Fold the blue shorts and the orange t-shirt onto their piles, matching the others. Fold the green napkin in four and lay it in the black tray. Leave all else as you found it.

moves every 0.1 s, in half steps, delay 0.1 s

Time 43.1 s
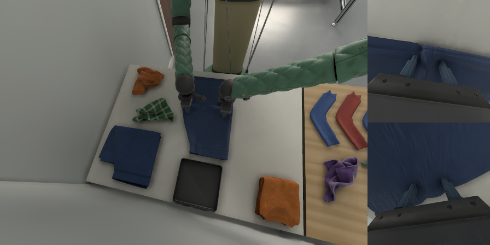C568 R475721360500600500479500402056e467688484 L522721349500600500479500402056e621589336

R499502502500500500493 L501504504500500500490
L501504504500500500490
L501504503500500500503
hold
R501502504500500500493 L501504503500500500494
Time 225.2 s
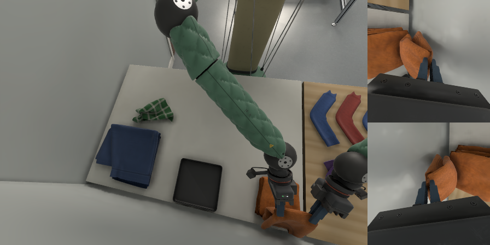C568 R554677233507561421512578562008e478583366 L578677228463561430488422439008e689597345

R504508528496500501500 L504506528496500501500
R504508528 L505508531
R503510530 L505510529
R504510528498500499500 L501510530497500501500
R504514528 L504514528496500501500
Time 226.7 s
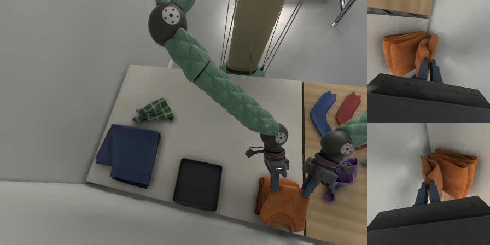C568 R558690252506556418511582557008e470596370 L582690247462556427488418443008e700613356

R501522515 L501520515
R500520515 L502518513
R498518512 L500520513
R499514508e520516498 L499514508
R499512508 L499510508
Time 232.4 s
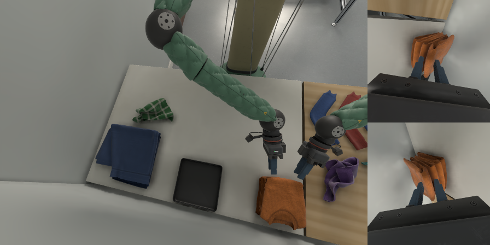C568 R562698269507560420511579560027e466601373 L585698264463560429488421440027e708618362

R496482507509502499505e511480491 L503482503509500497505
R492476506515502499500 L507476504516500495500
R489470507524502497503 L509470505521498494509
R487464508528504496500 L510466503525498493500
R486462512530504497504 L511464504528500492503
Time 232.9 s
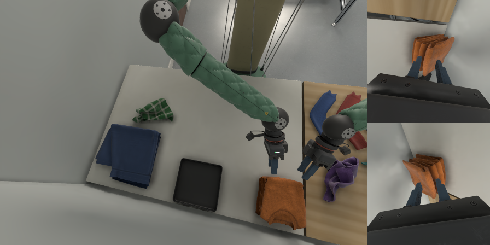C568 R560693270507571430514569571035e465592372 L587693265466570437486430430036e708607359

R484464512530504497500 L513462504528500490500
R482464511530504499500 L513464504528498490503
R482468511532504500500e520454490 L512466502529498488500
R481466507532504500504 L513466500531498487500
R479466502534504500500 L512466495531498487500
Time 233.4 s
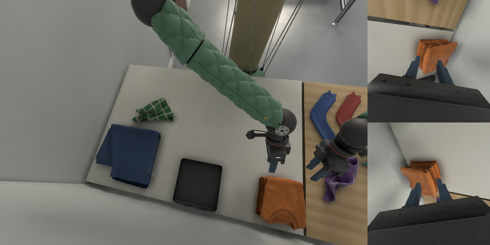C568 R556684273506587451518547586043e465576370 L591684265474586457481452415042e706590353

R475472500534502500500 L511470493530498486503
R474470496531502501500 L511470487530496486500
R475474494527502500500 L509472486527496488500
R480480496521502500500 L506476489520498490500
R486486498515502500503 L506484494513500492500
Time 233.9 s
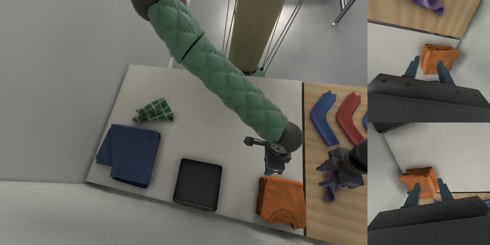C568 R550677271505597477520522595043e467571369 L594677261485597481479478405045e698582348

L503490499508500496500
Le475506488
Re519514493
R497496503500500500500
hold
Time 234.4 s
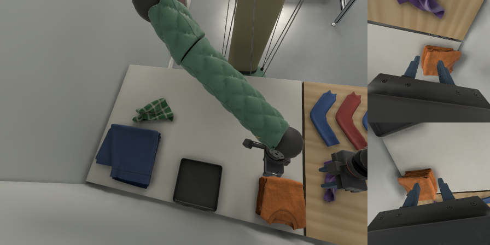C568 R549676270505598481521518596046e467572369 L595676260487598485479483404045e695580346

hold
hold
hold
R503500499501500498497 L496500501502500501500
R508502494503500497500 L490504499504500501492
R514508490503498497494 L484510497506498502500
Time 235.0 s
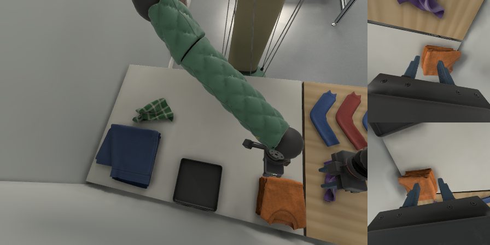C568 R549677270505598482521517596044e468572369 L595677260487598486479483404045e695581346

R518512483506498495485 L479514493508498502486
R523520480507498492500 L473522492509498505500
R526524479507498490492 L471526491511500506491
R523526480507498490500 L475528492511500506500
R522526484509496490491 L477524495511498506491
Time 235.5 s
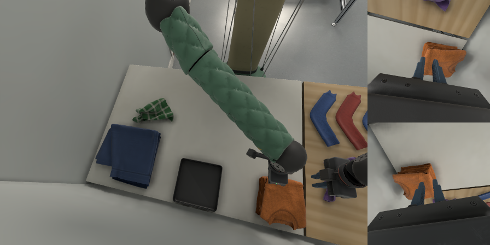C568 R555681265512599488520510598020e475580366 L589682258484598493480490402019e688586343

R516526488509496492500 L482528496513498506500
R511526491507498492500e559556492 L486528498511498506500e444540484
R506528494504498493500e555552492 L492530498508498502500
R501530496504498495500e552552496 L495528496
R498534499 L496532499
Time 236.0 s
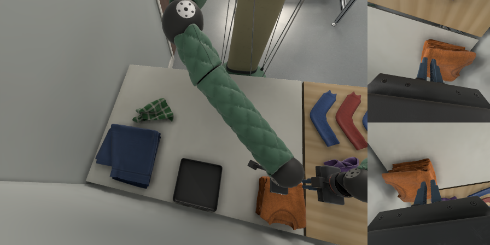C568 R559690261519598495518501598011e483590365 L585691256480598503482499402009e680593341

R499534497501500498503 L498534499500500500500
R499536497 L498536499
R498538499 L499534497
R498534499 L499532502
R497530501497500501495 L499526502
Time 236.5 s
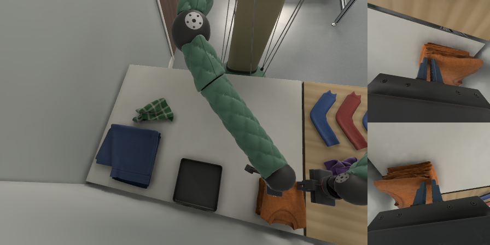C568 R559700259521598497517499599014e488599365 L585701255479598504482500402009e676599341

R499520504 L499520502500500500497
R497512503500500500497 L499512502e462520494
R497506503 L499506504
R497502503500500500505 L499506504498500499506
hold
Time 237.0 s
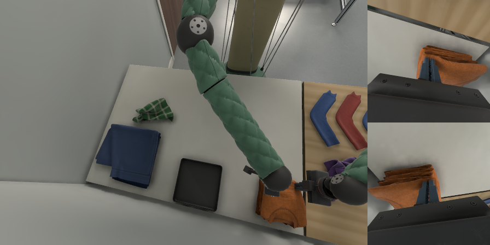C568 R559705259521598497517500599004e490603366 L585705254479598504482500402003e674601341

L499504504
hold
hold
hold
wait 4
R497494503 L499496504
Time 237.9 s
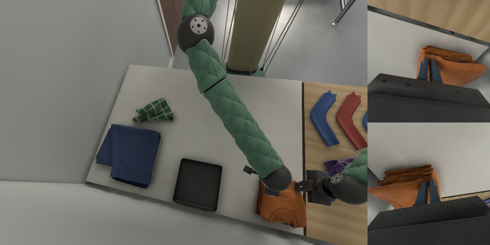C568 R559705259521598497517500599008e491603366 L585705254479598503482500402007e674601341

R494486505e525502495 L501486503
R492472504 L506474502
R492456506 L508460502
R491448508 L507450504
R493450508498500499505 L504448508500500500506
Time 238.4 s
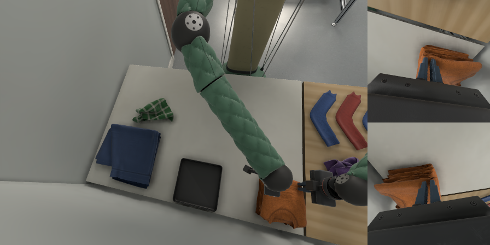C568 R557700259521598497517500599008e487599365 L586700254479598504482500402008e677599342

R495452509497500501500 L503452509498500499500
R498454508496500501512 L501456509496500501513e495488496
R502458513494500500500 L503456511494500500500
R502458520493500502507e496480499 L503456518493500502507
R503458524493500502500e497478497 L503460524493500502500
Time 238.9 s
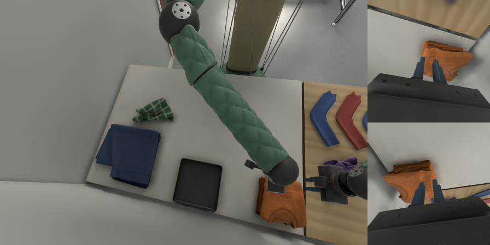C568 R557690261520598493517503598020e480591366 L587689256479598501482497402021e683592342

R504460527493500502503 L502460526493500502500
R501470523494500500500 L503470524496500501500
R503480518 L500480519496500499500
R499490510 L499488510
L499494502500500500503
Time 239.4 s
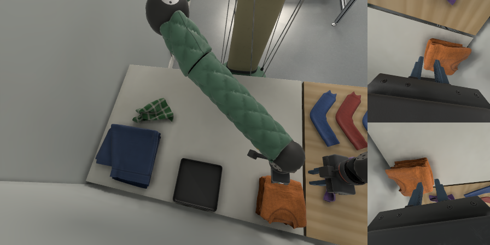C568 R558681267519597488517509598030e473582367 L588681261478597495482491402028e691587345

hold
R499496502
hold
hold
hold
